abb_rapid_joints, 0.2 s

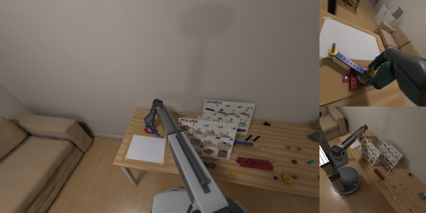R joints -25 81 252 32 -100 -119, 605 362 74, 0 0 -100, -81 58 0, 22, tips 15 27 122, 24 64 123, 6 65 123, -8 31 78, -18 32 70. Torso joints 687. Base. Camera 36 186 872, 72 11 -68, 16 -99 0
MoveAbsJ [-25.1,81.2,252.1,32.3,-99.6,-119.1], vmax, fine, tool0;
g_MoveTo 22.3;
Set_thumb [15.2,27.0,121.8];
Set_index [24.0,64.0,123.0];
Set_middle [6.1,64.6,123.1];
Set_ring [-8.3,31.4,77.8];
Set_little [-17.9,32.2,69.8];
Set_torso [687.1];
Set_base [0.0,0.0,0.0];

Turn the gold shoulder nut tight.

MoveAbsJ [-25.1,81.1,251.4,32.4,-99.4,-118.6], vmax, fine, tool0;
g_MoveTo 6.4;
Set_thumb [15.7,33.0,120.3];
Set_index [23.9,62.2,122.4];
Set_middle [6.1,60.1,121.6];
Set_ring [-8.3,30.8,76.1];
Set_little [-17.4,31.9,70.3];
